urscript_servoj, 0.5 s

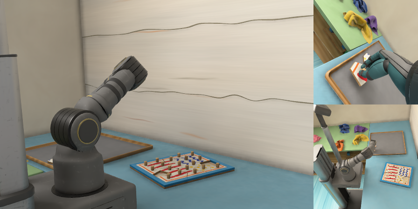R joints -3 58 64 105 -47 25 -21, 265 426 821, 0 0 -100, -23 97 0, 5, tips 13 30 104, 17 48 105, 3 47 105. Torso joints 500. Base. Camera -425 -822 1228, 68 72 -16, 72 -69 -3
servoj([-0.0597, 1.0136, 1.1257, 1.8257, -0.8176, 0.4389, -0.3746])
rq_move(239)
set_thumb([0.013, 0.030, 0.104])
set_index([0.017, 0.048, 0.105])
set_middle([0.003, 0.047, 0.105])
set_torso([0.500])
set_base([0.000, 0.000, 0.0000])

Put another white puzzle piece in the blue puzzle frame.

servoj([-0.0346, 1.0038, 1.1513, 1.8314, -0.8022, 0.4610, -0.3871])
rq_move(255)
set_thumb([0.012, 0.036, 0.102])
set_middle([0.003, 0.043, 0.102])
